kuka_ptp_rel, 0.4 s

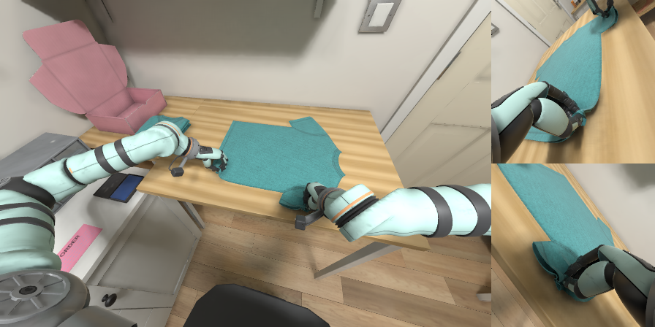R joints 87 53 -81 136 72 -100 126, 417 -69 13, 1 0 -100, 98 21 1, 0, tips 15 38 102, 19 48 105, 4 43 103. L joints 41 74 -32 117 99 -60 9, 482 226 11, 4 -5 -100, -61 79 -7, 0, tips 14 -38 100, 17 -49 103, 3 -49 103. Torso joints 188. Base. Camera 176 24 443, 62 21 -76, 26 -96 -5

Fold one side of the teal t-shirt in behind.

R: PTP_REL {A1 0.00, A2 -0.01, A3 0.02, A4 -0.09, A5 0.01, A6 0.07, A7 -0.10}
L: PTP_REL {A1 0.70, A2 -0.80, A3 -0.51, A4 -0.51, A5 -0.41, A6 -0.39, A7 0.38}
L: SET_thumb({thumb_x 1.5, thumb_y -9.6, thumb_z -4.9})
L: SET_index({index_x -0.8, index_y 7.4, index_z -2.7})
L: SET_middle({middle_x 0.0, middle_y 4.5, middle_z -2.2})
